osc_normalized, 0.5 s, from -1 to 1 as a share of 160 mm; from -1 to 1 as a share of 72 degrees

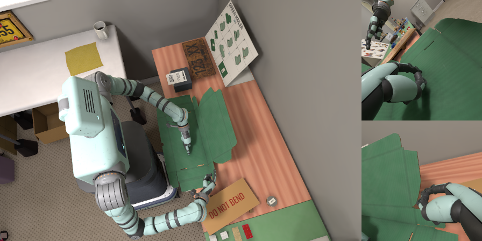R 392 -216 974, -4 89 -45, 99 -3 -14, 0, tips 28 65 79, 24 92 102, 5 34 54. L 359 -11 859, 1 -15 -99, -10 98 -15, 0, tips 28 -65 80, 24 -94 101, 4 -34 54. Base. Camera 278 -418 2202, 6 39 -92, 96 -27 -5

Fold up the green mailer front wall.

[-0.281, 0.035, -0.059, -0.166, -0.393, 0.215, 1.00, 0.000, 0.000, 0.000, 0.000, 0.000, 0.000, 0.000, 0.000, 0.000, -0.003, 0.002, -0.032, 0.000, 0.000, 0.000, 1.00, 0.000, 0.000, 0.000, 0.004, 0.007, 0.003, 0.000, 0.000, 0.000, 0.000, 0.000, 0.000]
